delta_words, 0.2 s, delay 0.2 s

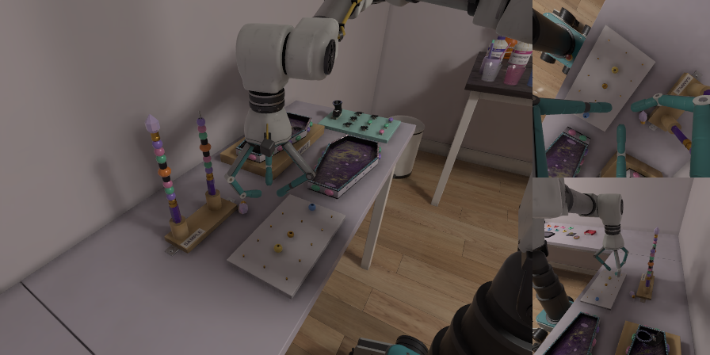R -5 400 494, 0 100 1, -87 -1 50, 36, tips 0 -23 168, 21 12 167, -22 13 168. Camera 492, -2 57 82, 100 3 0

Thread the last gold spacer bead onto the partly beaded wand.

R right 41 down 69 near 24 tipaway 0 close 13t500507498i493496499m507496498
